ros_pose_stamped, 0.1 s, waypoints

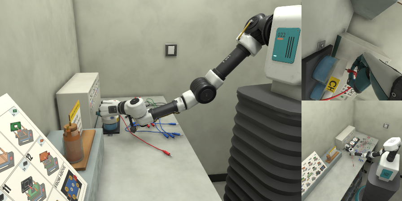R 628 -487 103, 15 -95 -27, 99 15 3, 1, tips 18 34 106, 19 54 108, 6 45 62, -10 44 56, -23 42 51. Base. Camera 715 561 512, -29 -90 -33, -95 31 0
pose: {position: {x: 0.6280, y: -0.4869, z: 0.1025}, orientation: {x: 0.526, y: 0.599, z: -0.384, w: 0.466}}
gripper: {position: 0.0005}
thumb: {thumb_x: 0.0176, thumb_y: 0.0342, thumb_z: 0.1064}
index: {index_x: 0.0187, index_y: 0.0542, index_z: 0.1081}
middle: {middle_x: 0.0064, middle_y: 0.0452, middle_z: 0.0621}
ring: {ring_x: -0.0100, ring_y: 0.0439, ring_z: 0.0556}
little: {little_x: -0.0226, little_y: 0.0424, little_z: 0.0505}
base: {forward: 0.0000, left: 0.0000, turn_left: 0.000}

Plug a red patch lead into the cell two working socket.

pose: {position: {x: 0.6280, y: -0.4874, z: 0.1027}, orientation: {x: 0.526, y: 0.599, z: -0.384, w: 0.467}}
gripper: {position: 0.0008}
thumb: {thumb_x: 0.0186, thumb_y: 0.0457, thumb_z: 0.1009}
index: {index_x: 0.0219, index_y: 0.0411, index_z: 0.0985}
middle: {middle_x: 0.0064, middle_y: 0.0452, middle_z: 0.0623}
ring: {ring_x: -0.0100, ring_y: 0.0429, ring_z: 0.0556}
little: {little_x: -0.0223, little_y: 0.0424, little_z: 0.0507}
base: {forward: 0.0001, left: -0.0007, turn_left: 0.001}
